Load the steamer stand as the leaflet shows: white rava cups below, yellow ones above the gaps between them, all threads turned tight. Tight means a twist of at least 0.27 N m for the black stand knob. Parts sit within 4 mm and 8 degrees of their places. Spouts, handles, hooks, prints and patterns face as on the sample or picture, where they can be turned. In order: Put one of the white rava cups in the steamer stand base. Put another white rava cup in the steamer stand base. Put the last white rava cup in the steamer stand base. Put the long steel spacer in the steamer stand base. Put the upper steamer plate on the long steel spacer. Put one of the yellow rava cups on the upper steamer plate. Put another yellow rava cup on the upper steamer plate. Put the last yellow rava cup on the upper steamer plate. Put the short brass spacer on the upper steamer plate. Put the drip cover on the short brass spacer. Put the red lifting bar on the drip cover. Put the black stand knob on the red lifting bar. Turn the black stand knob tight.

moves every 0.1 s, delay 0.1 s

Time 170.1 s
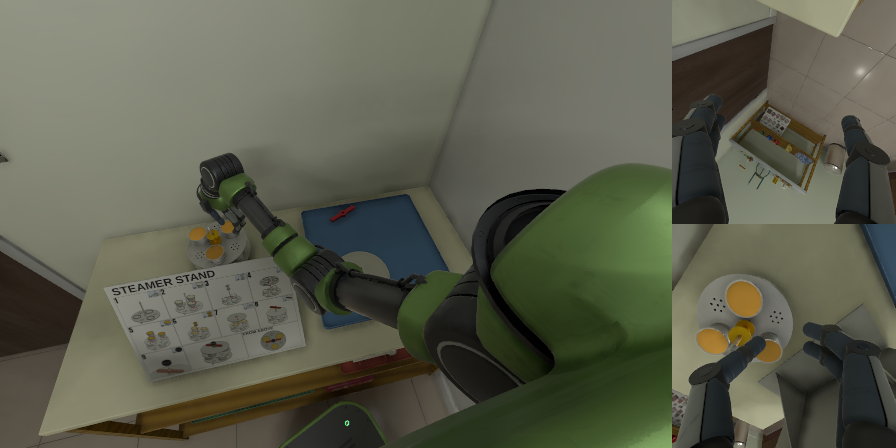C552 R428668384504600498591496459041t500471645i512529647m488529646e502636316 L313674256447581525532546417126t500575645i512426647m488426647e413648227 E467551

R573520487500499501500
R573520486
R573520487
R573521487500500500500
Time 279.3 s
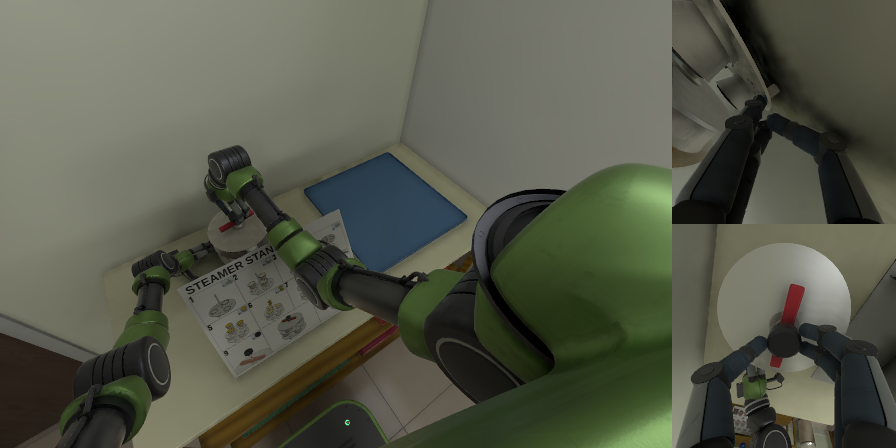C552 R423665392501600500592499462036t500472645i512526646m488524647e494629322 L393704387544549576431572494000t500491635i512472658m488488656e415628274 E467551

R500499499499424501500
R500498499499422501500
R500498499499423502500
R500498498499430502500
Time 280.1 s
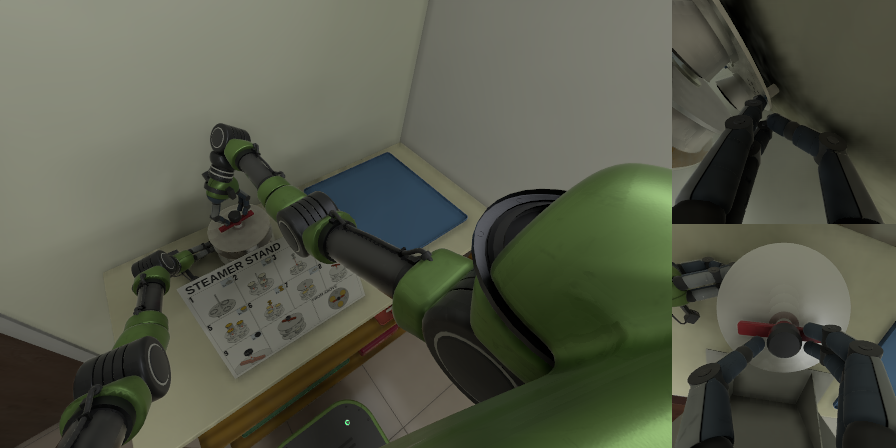C552 R423665391500600501554499584042t500470645i512529646m488529647e486604337 L393704387544549576431572494000t500491635i512472658m488488656e415628274 E467551

hold
hold
hold
R501499499
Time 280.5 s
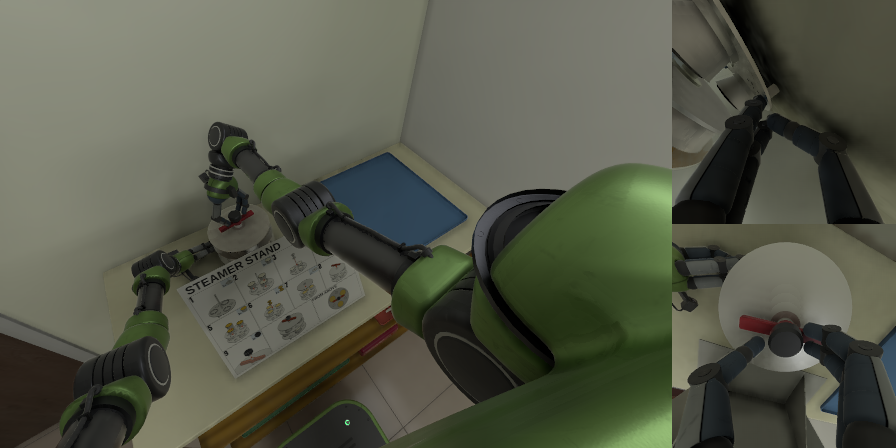C552 R423665391500600500550500587042t500470645i512529646m488529647e485603338 L393704387544549576431572494000t500491635i512472658m488488656e415628274 E467551

Rt500504501i500497501m500495500
R501499499500502500500i500496501
R501499499500504500500t500505500i500496500m500495500
R501499499500510500500t500506500i500495500m500495500
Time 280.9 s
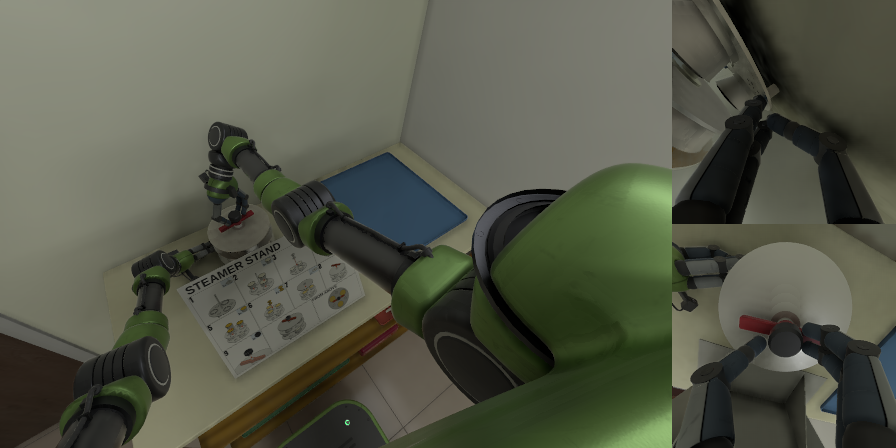C552 R423665391500600500551500586036t500473646i512527647m488525647e485603338 L393704387544548576431572494000t500491635i512472658m488488656e415628274 E467551

R501500499500518500500t500506500i500494500m500495500
R501500499501537500500t500503500m500494500
R500500500501556500500t500504498i500498499m500497499
R500501499501570500500t500511496i500494498m500493498
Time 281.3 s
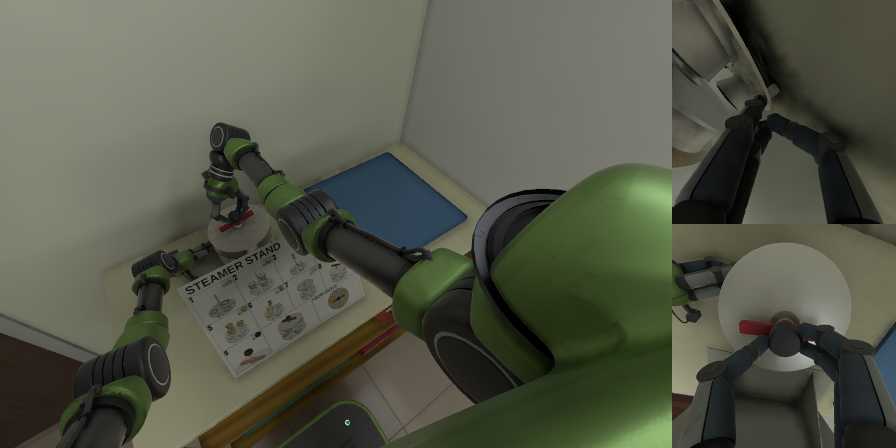C552 R423665391501600500570499571030t500476646i512523647m488522647e489613334 L393704387544548576431572494000t500491635i512472658m488488656e415628274 E467551

R500501499500576501500t500517494i500491497m500490496
R500501500500579502500t500517494i500490497m500489496
R500500500500578502500
R500500500501571502500
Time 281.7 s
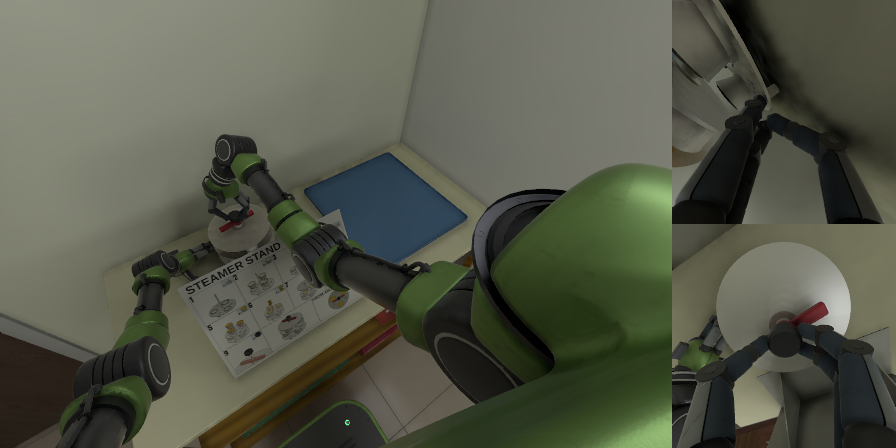C552 R423665391502600500600498499027t500477645i512522646m488521646e494627324 L393704387544548576431572494000t500491635i512472658m488488656e415628274 E467551

R500500501501559501500m500491497
R500500500501540501500
hold
R501500500
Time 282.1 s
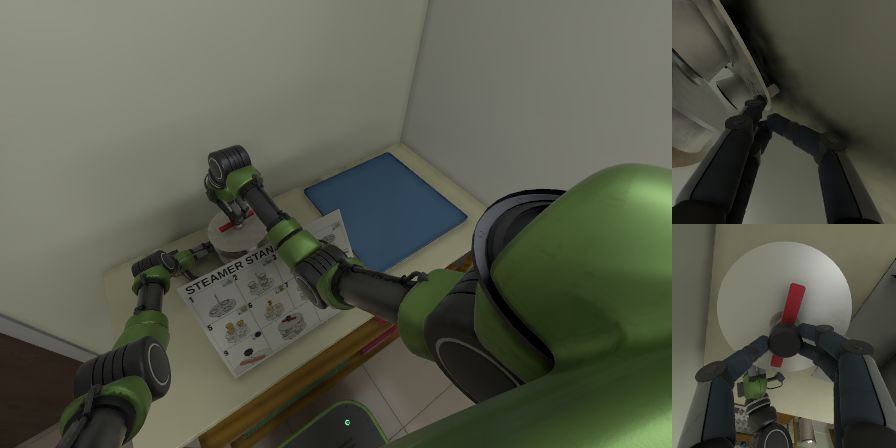C552 R423665392500600499582499443027t500477645i512522646m488521646e493631319 L393704387544548576431572494000t500491635i512472658m488488656e415628274 E467551

hold
hold
hold
R501500500500501500500t500512497i500492498m500493498
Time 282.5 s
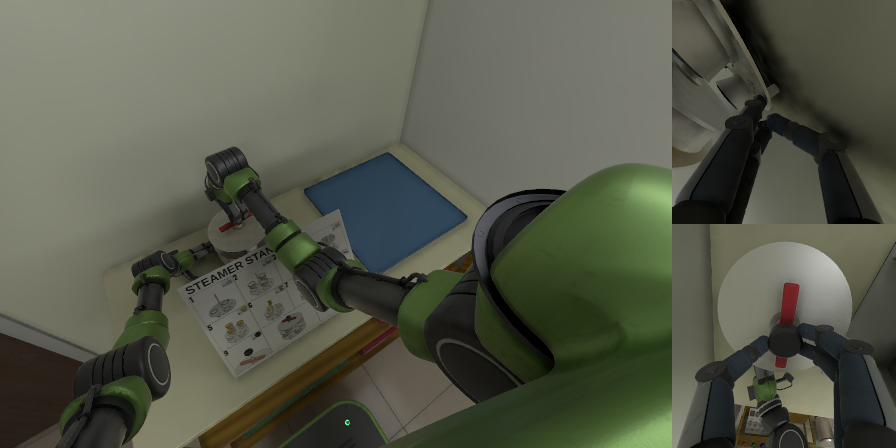C552 R423665392500600500579500439027t500477645i512522646m488521646e493631319 L393704387544548576431572494000t500491635i512472658m488488656e415628274 E467551

Rt500504499i500497499m500497499
R501499500500495500500t500499500i500501500m500501500
R501499499500486500500t500498500i500502500m500502500
R501499499500470500500t500497500i500503500m500503500
R501499499500454500500t500496500i500504500m500504500
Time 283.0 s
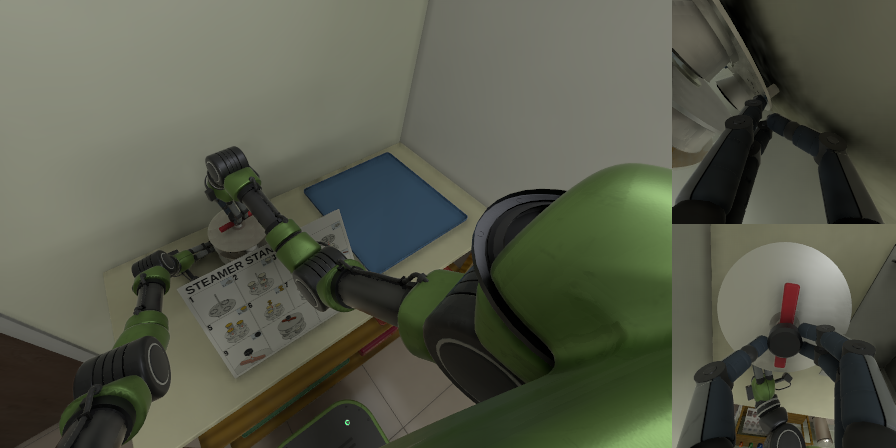C552 R423665392500600500584499445032t500475645i512524646m488523646e494630320 L393704387544548576431572494000t500491635i512472658m488488656e415627274 E467551

R501498499500443500500t500495500i500504500m500506500
R500499499500438501500i500503500
R500498499500437501500t500498500i500502500
R500499499500436502500
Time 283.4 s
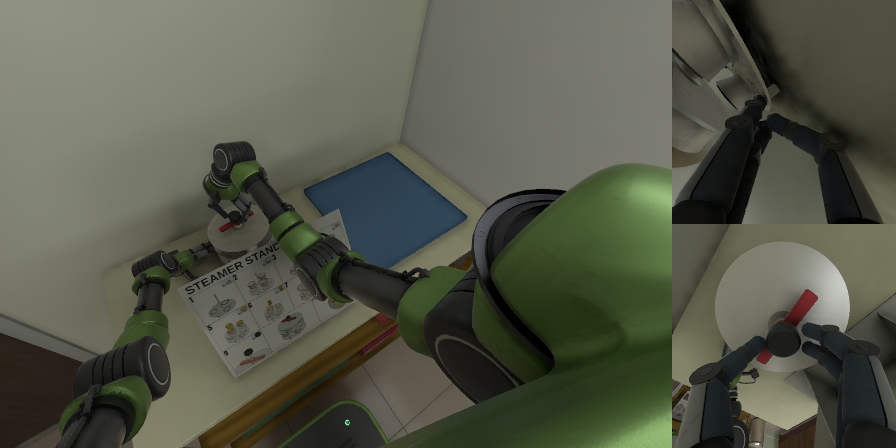C552 R423665391502600500600498500042t500470646i512528646m488528646e493625326 L393704387544549576431572494000t500491635i512472658m488488656e415628274 E467551

R500499499500436502500
R500499499499437501500
R500499499499443501500
R500498499499452501500
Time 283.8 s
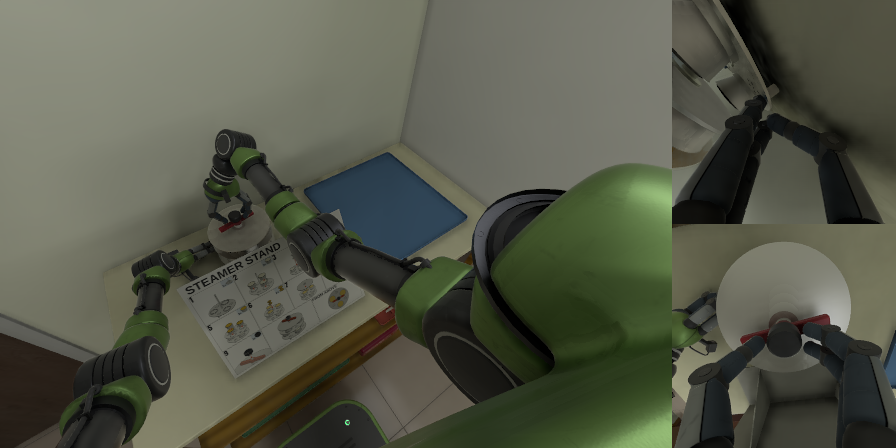C552 R423665391501600501577499563042t500470646i512529646m488529646e488612334 L393704387544549576431572494000t500491635i512472658m488488656e415628274 E467551

R501498498499468501500
R501498498
R501499498500493500500
hold
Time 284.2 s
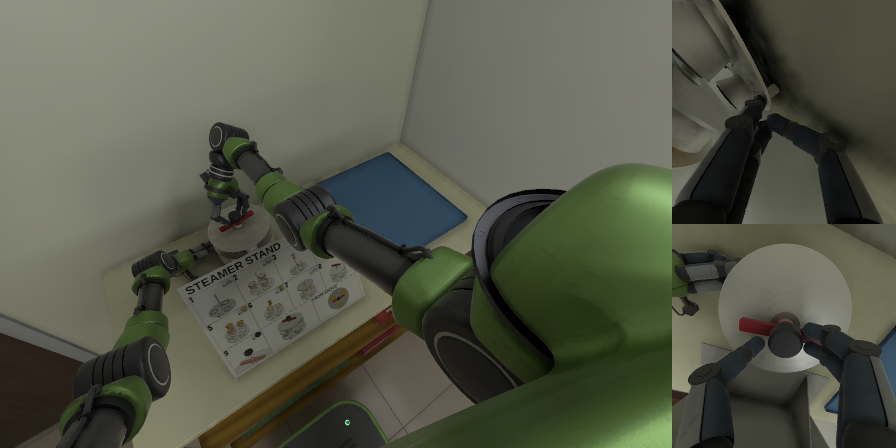C552 R423665391500600500551500586042t500470646i512529646m488529646e486604338 L393704387544548576431572494000t500491635i512472658m488488656e415628274 E467551

hold
hold
R501499499500501500500t500504500i500496500m500496500
R501499499500504500500t500505500i500495500m500495500
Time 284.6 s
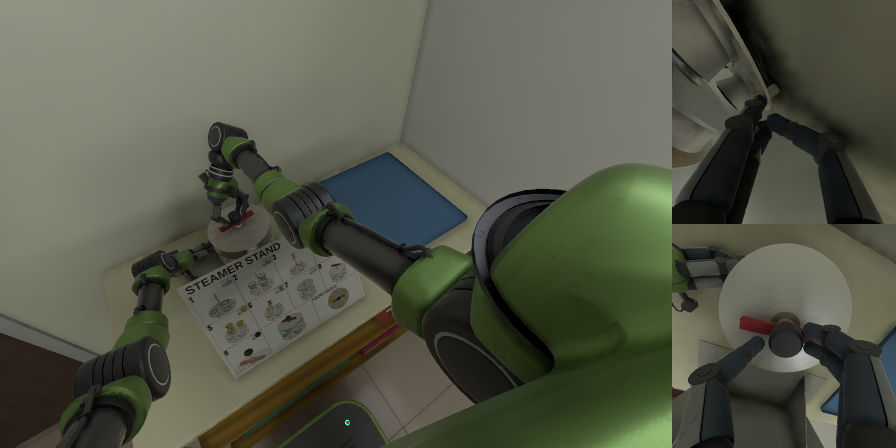C552 R423665391500600500550500587042t500470646i512529646m488529646e485603338 L393704387544549576431572494000t500491635i512472658m488488656e415628274 E467551

R501500499500510500500t500505500
R501500499500519500500t500505500i500495500m500495500
R501500500500537500500t500505500i500495500m500495500
R500500500500556500500t500502500i500501500m500495500
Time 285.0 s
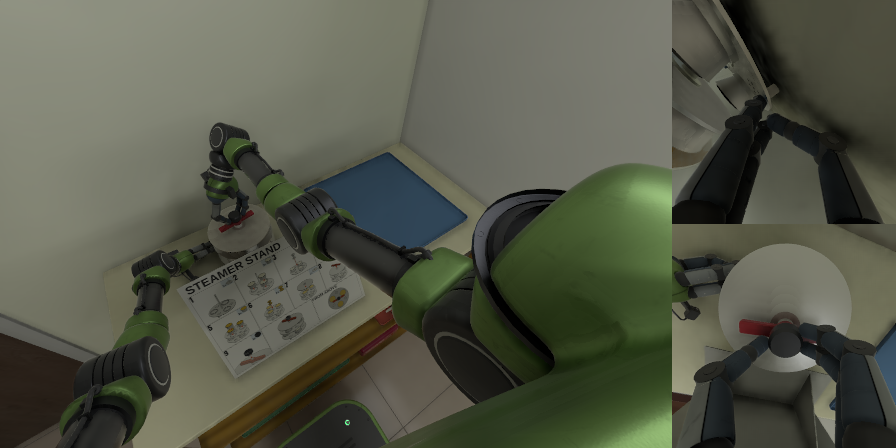C552 R423665391500600500565499576031t500476646i512523647m488523647e487609336 L393704387544549576431572494000t500491635i512472658m488488656e415628274 E467551

R500501499500569500500t500505498i500497499m500497499
R500501499500576501500t500511496i500493498m500494498
R500501499500579501500t500516494i500489497m500490497
R500500500501579501500m500490497
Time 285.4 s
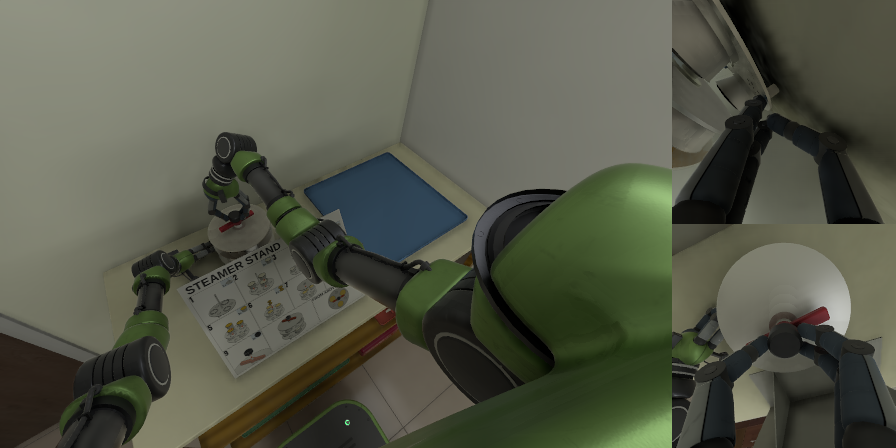C552 R423665391502600500599498510028t500477645i512522646m488522646e493624327 L393704387544548576431572494000t500491635i512472658m488488656e415628274 E467551

R500500500501571502500t500515495i500489497
R500500500501559502500
R500499500501539502500
R500500500501522501500
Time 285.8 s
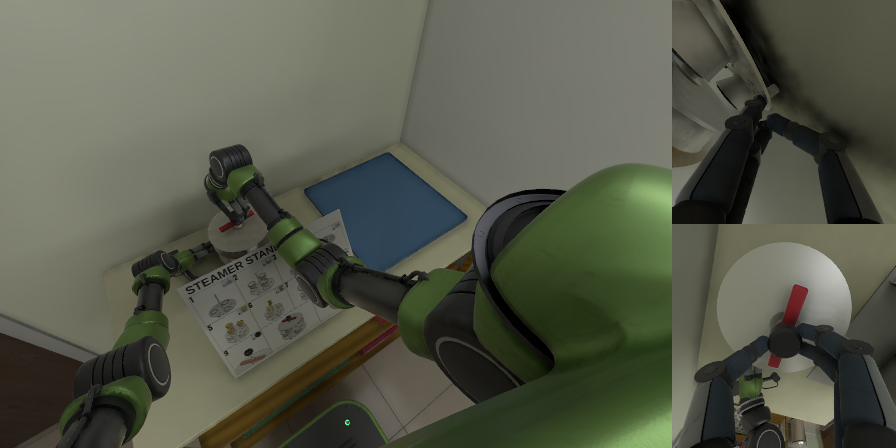C552 R423665392500600499584500446027t500477645i512522646m488521646e494631320 L393704387544548576431572494000t500491635i512472658m488488656e415628274 E467551

hold
Rt500513496i500491497m500492497
Rt500510497i500493498m500494498
hold
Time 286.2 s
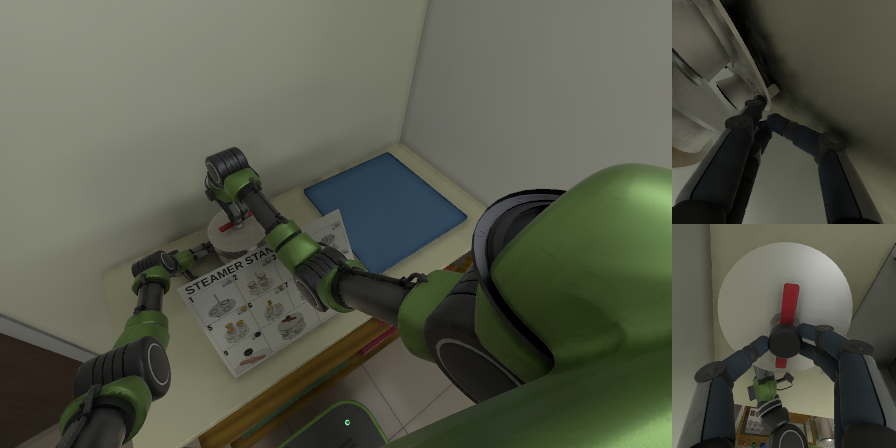C552 R423665392500600500579500439028t500477645i512523646m488522646e493631319 L393704387544549576431572494000t500491635i512472658m488488656e415628274 E467551

Rt500508498i500494499m500495499
R500499499500501500500t500503500i500498500m500498500
Rt500499500i500501500m500501500
R500499499500495500500t500498500i500502500m500502500
R500499500500486500500t500497500i500503500m500503500
R501499499500469500500t500496500i500504500m500504500
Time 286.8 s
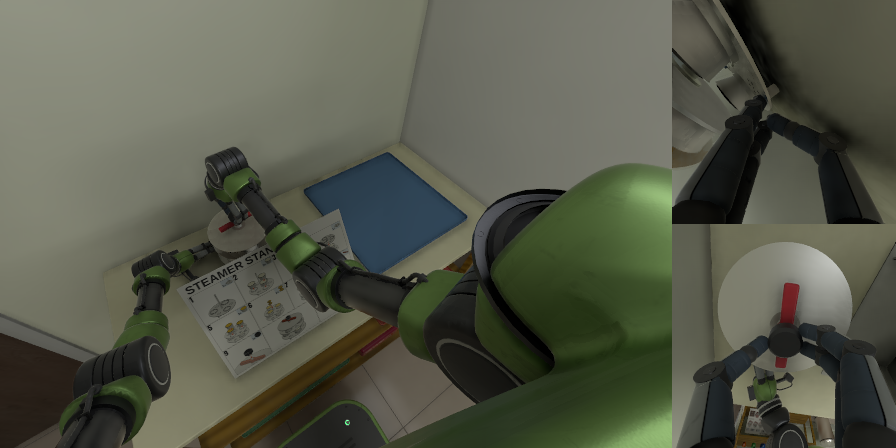C552 R423665391500600500582500442033t500474645i512525646m488524646e493631319 L393704387544549576431572494000t500491635i512472658m488488656e415627274 E467551

R501499500500454500500t500496500i500504500m500505500
R501499500500443500500t500497500
R500499499500439501500t500498500i500502500
R500499499500437501500
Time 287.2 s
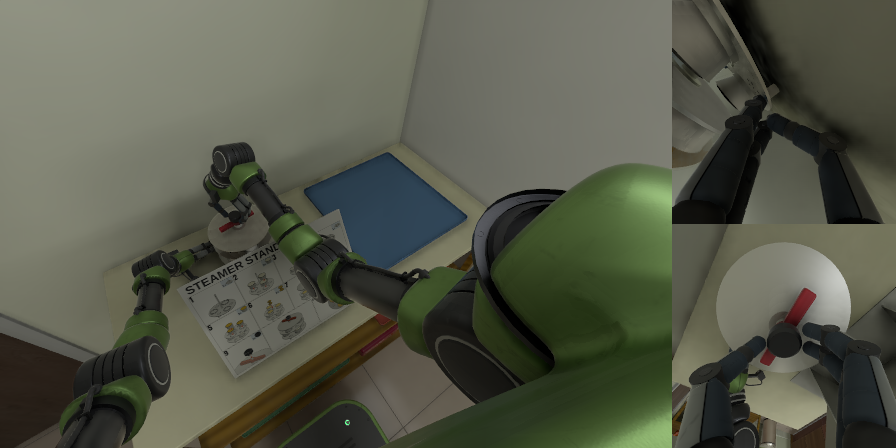C552 R423665391501600500600499492041t500470645i512529646m488529646e493627324 L393704387544549576431572494000t500491635i512472658m488488656e415627274 E467551

R500499499500436501500
R500498499500435501500
R501498499499436501500
R501498499499443501500
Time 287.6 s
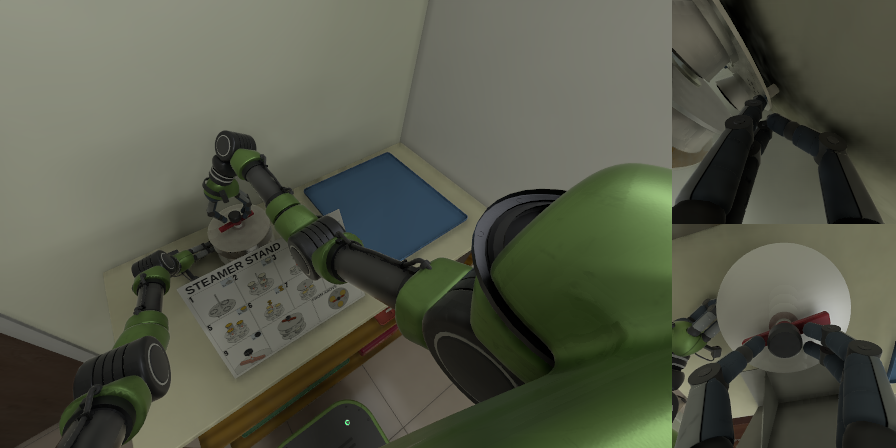C552 R423665391501600501582498557042t500470645i512529646m488529646e490616332 L393704387544549576431572494000t500491635i512472658m488488656e415628274 E467551

R501498498499453501500
R501499498499469501500
hold
R501499499500493500500
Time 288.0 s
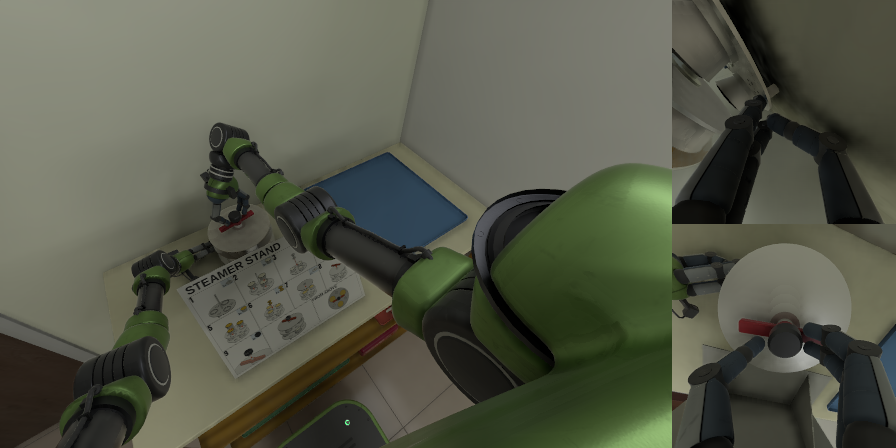C552 R423665391500600500552500585042t500470645i512529646m488529646e486604338 L393704387544549576431572494000t500491635i512472658m488488656e415628274 E467551

R501499499500497500500
hold
hold
hold
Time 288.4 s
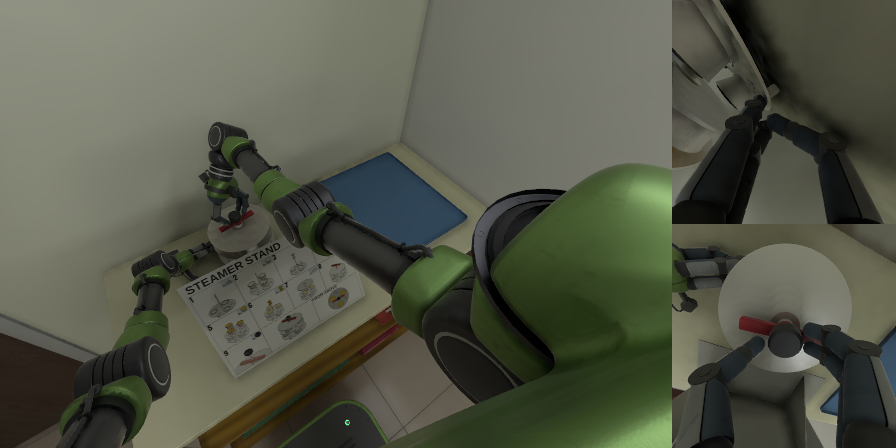C552 R423665391500600500550500587042t500470645i512529646m488529646e485603338 L393704387544549576431572494000t500491635i512472658m488488656e415628274 E467551

R501499499500502500500t500504500i500496500m500496500
R501500499500504500500t500505500i500495500m500495500
R501500498500510500500m500495500
R501500498500519500500t500505500i500495500m500495500
R501500499500537500500t500505500i500495500m500495500
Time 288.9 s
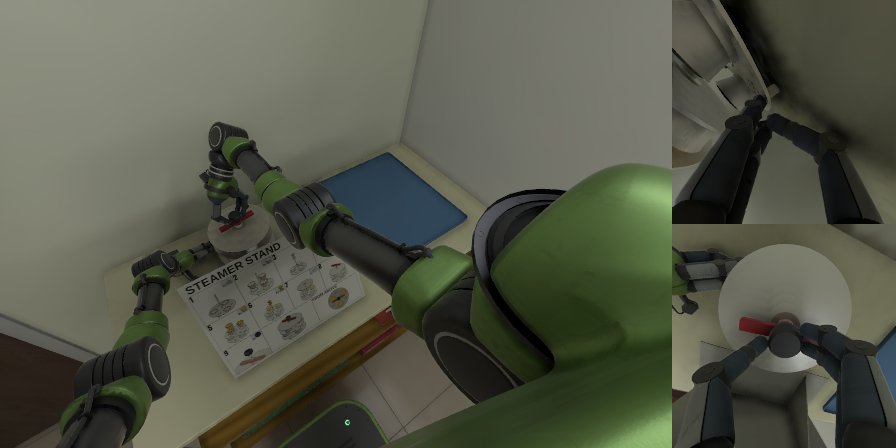C552 R423665391500600500555500584033t500475645i512525646m488524646e486606337 L393704387544549576431572494000t500491635i512472658m488488656e415628274 E467551

R500500500500556500500t500502500i500501500m500495500
R500501500500569500500t500505499i500497499m500497499
R500501499500576501500t500511496i500493497m500493497
R500501499500579501500t500516494i500489497m500490496
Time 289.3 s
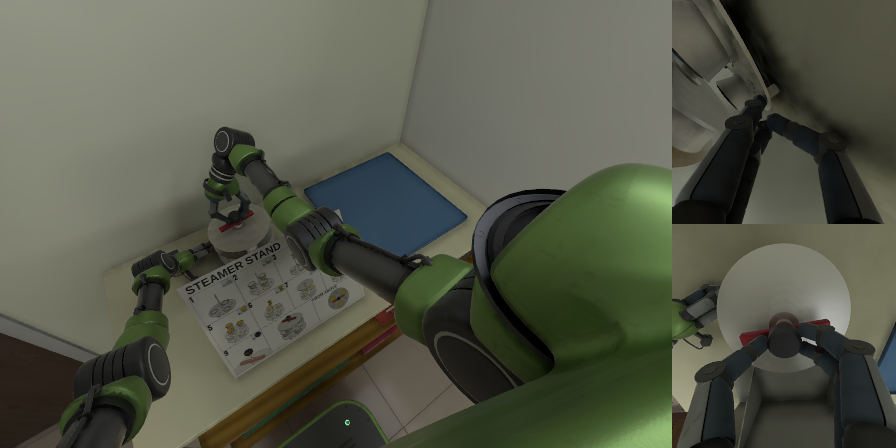C552 R423665391501600500587499550030t500475646i512523646m488522647e490617332 L393704387544548576431572494000t500491635i512472658m488488656e415628274 E467551

R500501500501579501500
R500500500501571501500i500489497m500490497
R500500500501559501500
R500499500501539502500
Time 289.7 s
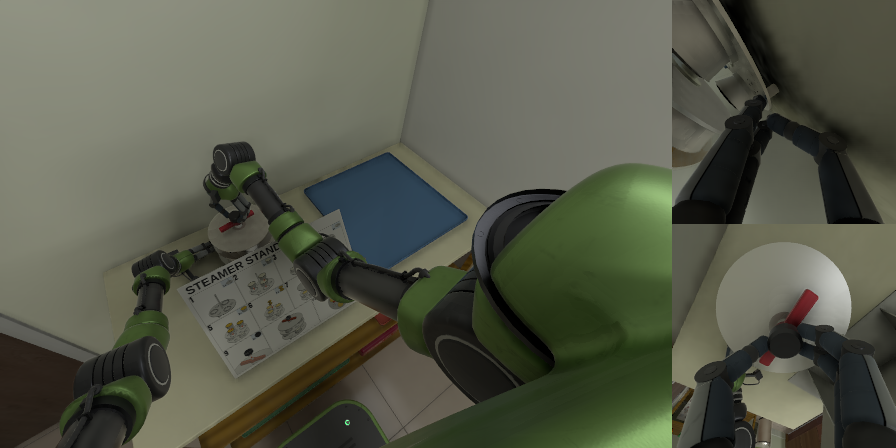C552 R423665392501600499592499462027t500477645i512522646m488521646e494630321 L393704387544548576431572494000t500491635i512472658m488488656e415628274 E467551

R500500500501522501500
hold
hold
hold
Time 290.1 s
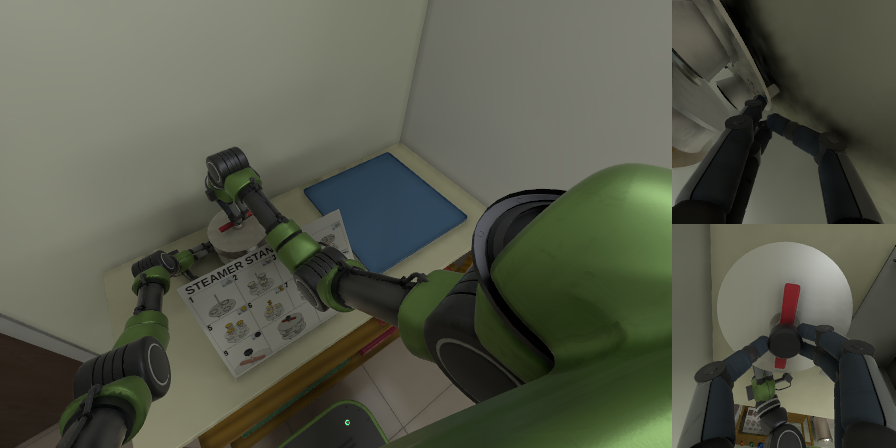C552 R423665392500600500579500439027t500477645i512522646m488521646e493631319 L393704387544549576431572494000t500491635i512472658m488488656e415628274 E467551

hold
R500499500500501500500t500511497i500492498m500493498
Rt500504499i500497499m500497499
R500499499500495500500t500499500i500501500m500501500
R500498499501486500500t500498500i500502500m500502500
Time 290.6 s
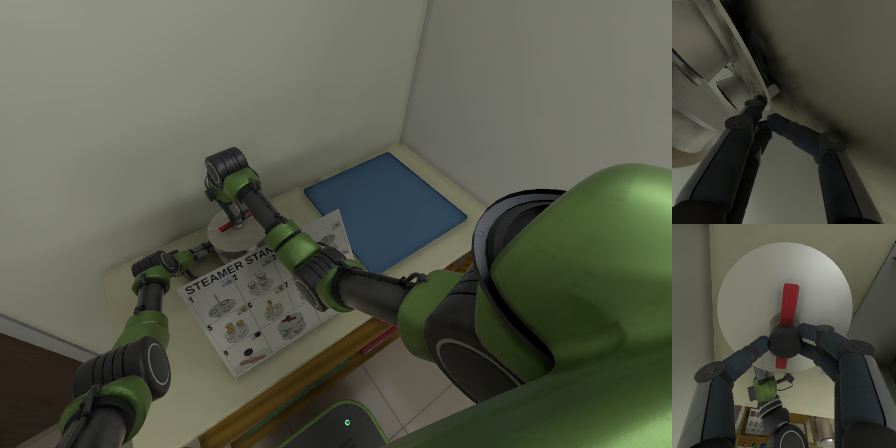C552 R423665392500600500579500439028t500477645i512523646m488522646e493631319 L393704387544549576431572494000t500491635i512472658m488488656e415627274 E467551

R501497499500469500500t500497500i500503500m500503500
R501496499500454500500t500496500i500504500m500504500
R501497499500444500500t500495500i500504500m500505500
R500498499500439501500
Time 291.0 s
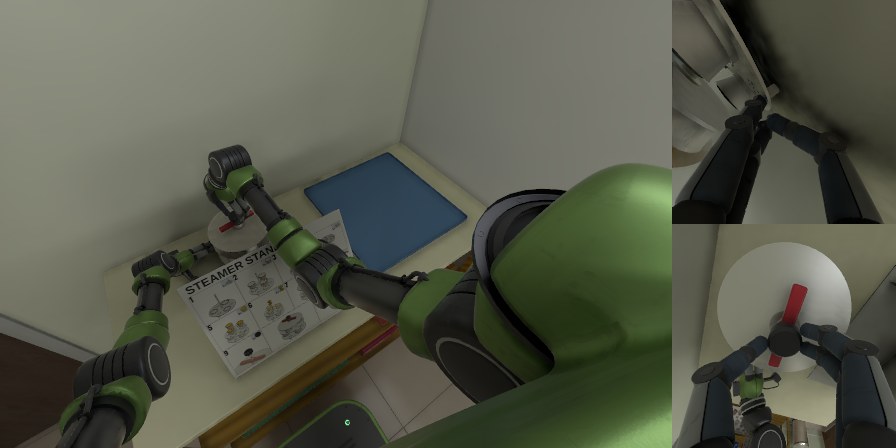C552 R423665391501600500595499468037t500473645i512527646m488526646e494629323 L393704387544549576431572494000t500491635i512472658m488488656e415627274 E467551

R500499499500436501500
R500499500499435501500
R500499499499435501500m500501500
R501498499499437501500
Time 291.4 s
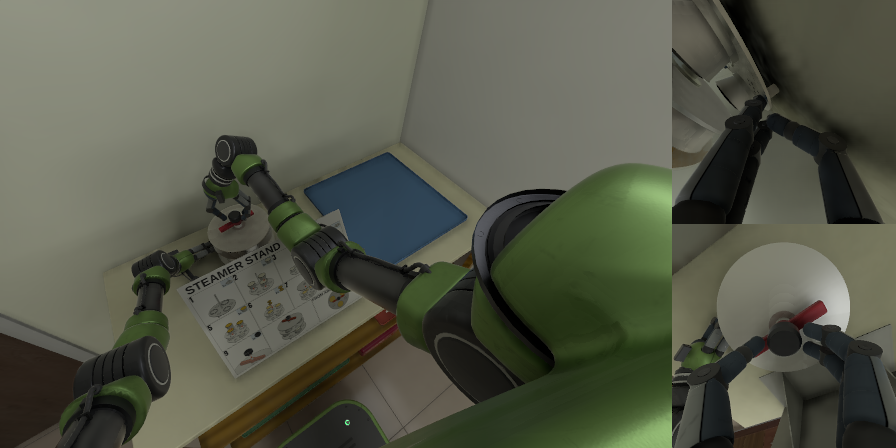C552 R423665391502600501594498534042t500470645i512529646m488528646e491619330 L393704387544549576431572494000t500491635i512472658m488488656e415628274 E467551

R501498499499444502500
R501498498499453501500
R501499498499468501500
hold
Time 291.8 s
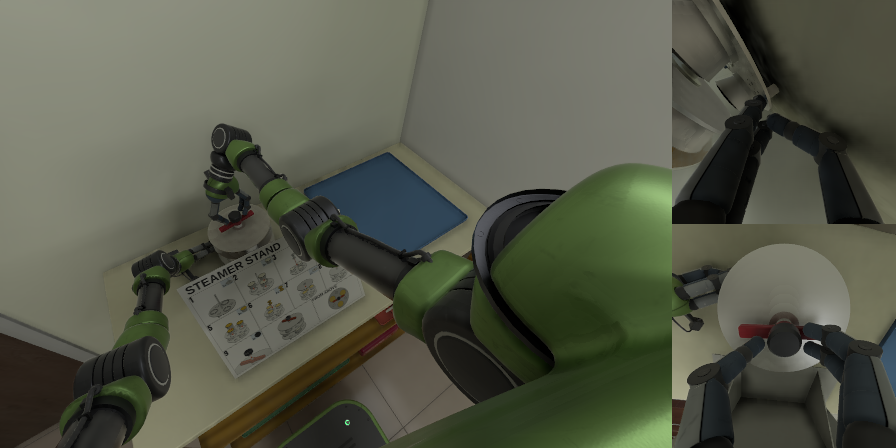C552 R423665391500600500559499581042t500470645i512529646m488529646e486605337 L393704387544549576431572494000t500491635i512472658m488488656e415628274 E467551

R501499498
hold
hold
hold
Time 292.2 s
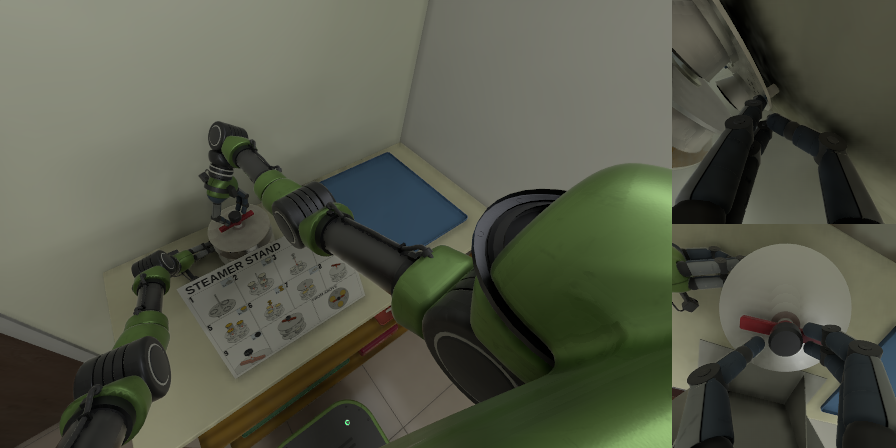C552 R423664391500600500550500587042t500470645i512529646m488529646e485603338 L393704387544549576431572494000t500491635i512472658m488488656e415628274 E467551

Rt500503500i500497500m500497500
R501499499500501500500t500504500i500496500m500496500
R501499499500502500500t500504500i500496500
R501499499500503500500t500504500i500496500m500496500
Rt500504500i500496500m500496500
R501500499500502500500t500504500i500501500
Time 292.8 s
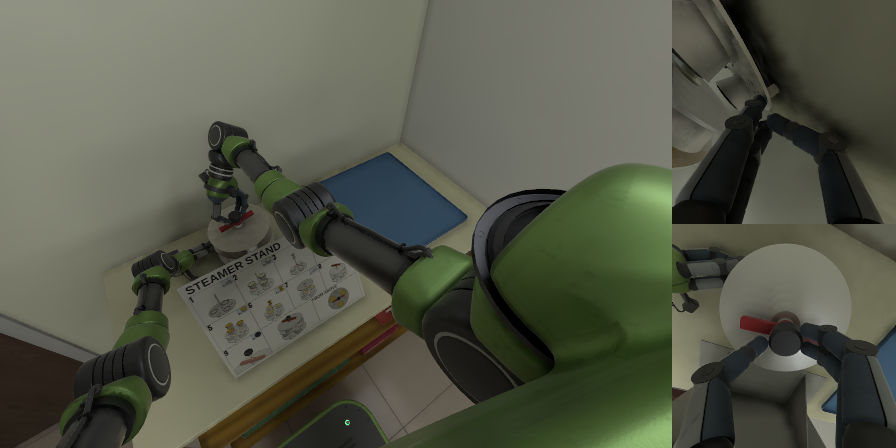C552 R423664391500600500552500585033t500475645i512525646m488525646e485604338 L393704387544549576431572494000t500491635i512472658m488488656e415628274 E467551

R501500499500502500500t500500501i500499500m500501500
R501501499500502500500t500512496i500490498m500491498
R501502499500503500500t500525489i500479493m500480493
R501503499500505500500t500533482i500473489m500473489
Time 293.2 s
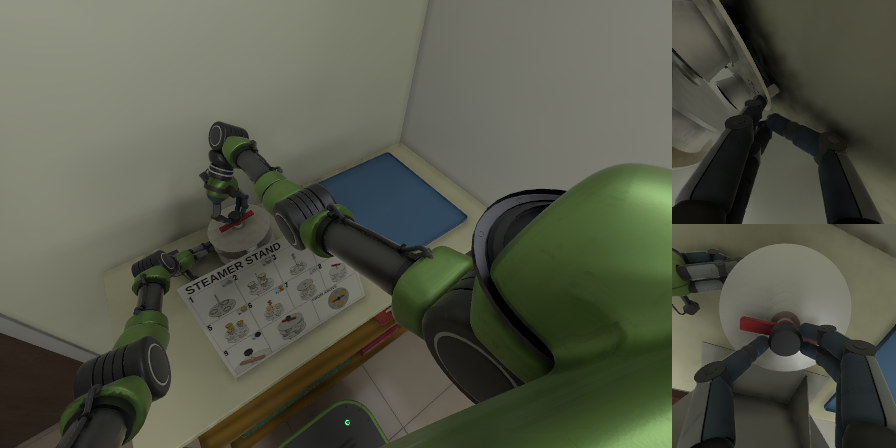C552 R423664391500600500554500584029t500477645i512524646m488523646e486604337 L393704387544549576431572494000t500491635i512472658m488488656e415628274 E467551

R501502499500510500500t500531483
R501502499500517500500t500531484i500473489m500473489
R501502500500527500500
R501502500500536500500
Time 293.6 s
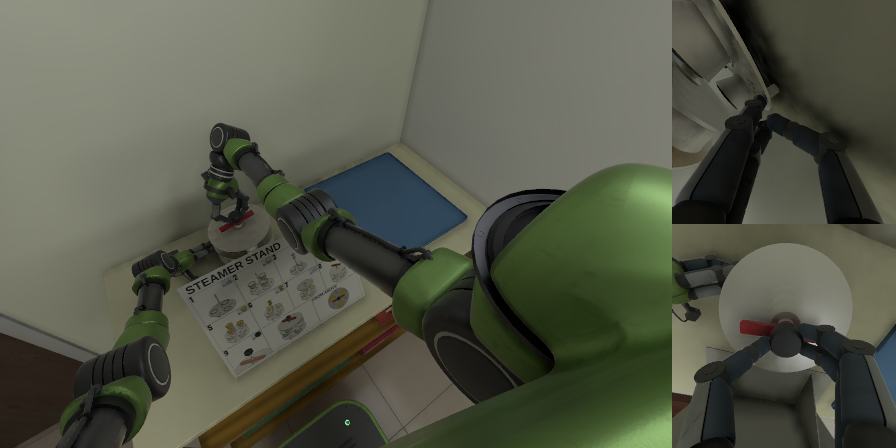C552 R423665391500600500563500577027t500479644i512523646m488522646e488610336 L393704387544548576431572494000t500491635i512472658m488488656e415628274 E467551

R501502500500542500500
R501502500500546500500
R501502500500547501500
R501502500500547501500
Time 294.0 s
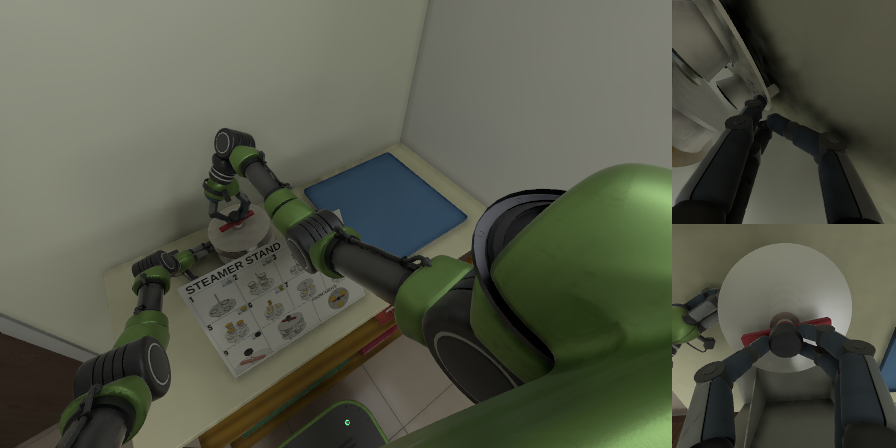C552 R423665391501600501587499549027t500478644i512523645m488522646e491618332 L393704387544548576431572494000t500491635i512472658m488488656e415627275 E467551

R501502500500542501500
R501502500499535501500
R501502499499524501500
R501502499
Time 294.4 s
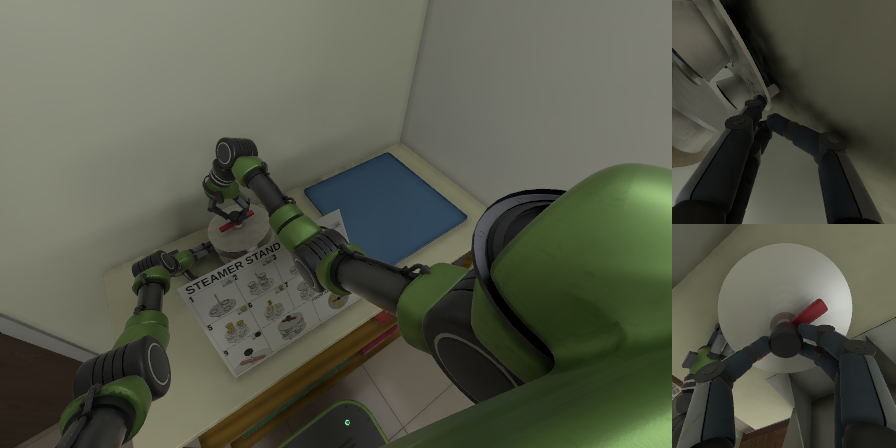C552 R423665392501600500600499501027t500478644i512523645m488521646e494626325 L393704387544549576431572494000t500491635i512472658m488488656e415627275 E467551

hold
hold
hold
hold
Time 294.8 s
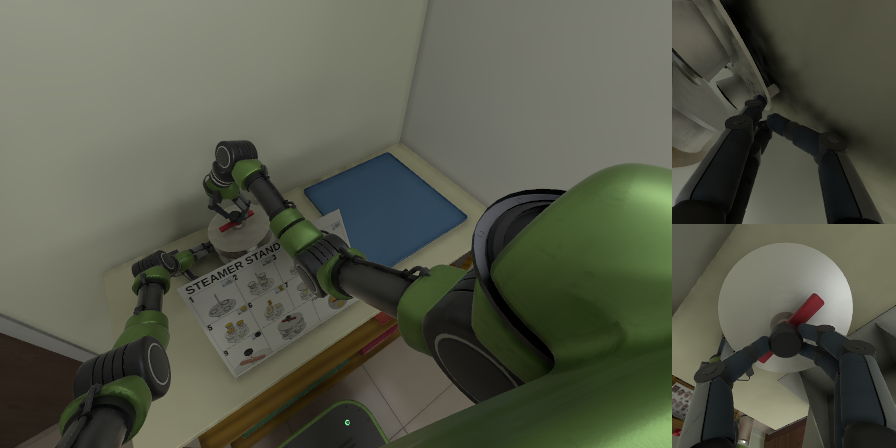C552 R423665392500600500600500493027t500478644i512523645m488521646e494627325 L393704387544549576431572494000t500491635i512472658m488488656e415627274 E467551

R501502499500509500500
R501502499500519500500
R501502499500531500500
R501502499500539500500
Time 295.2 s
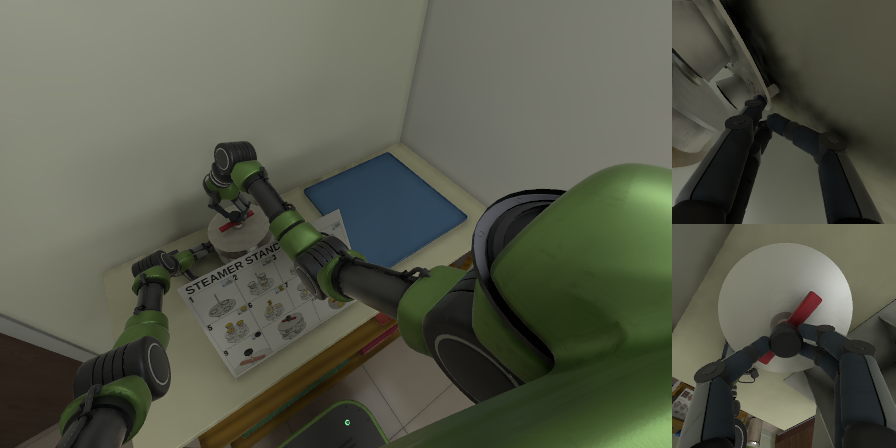C552 R423665392501600500598499478027t500478644i512523645m488521646e494628323 L393704387544549576431572494000t500491635i512472658m488488656e415627274 E467551

R501502499500540501500
R501502499500536501500
R501502499500524501500
R501502499500514500500
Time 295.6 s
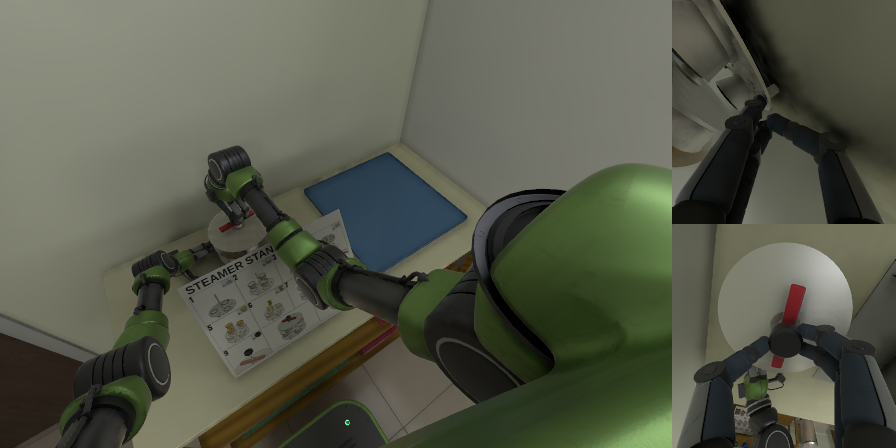C552 R423665392500600500582500443027t500478644i512522645m488521646e493631319 L393704387544549576431572494000t500491635i512472658m488488656e415628274 E467551

hold
hold
hold
hold
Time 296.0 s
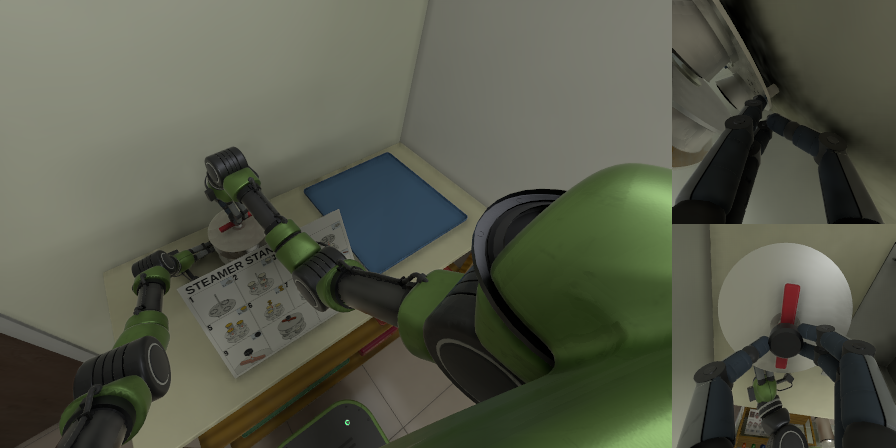C552 R423665392501600500579499439027t500478644i512522645m488521646e493631319 L393704387544549576431572494000t500491635i512472658m488488656e415628274 E467551

R501501499500499501500
R501501499500498501500
hold
hold
R501501498500499500500
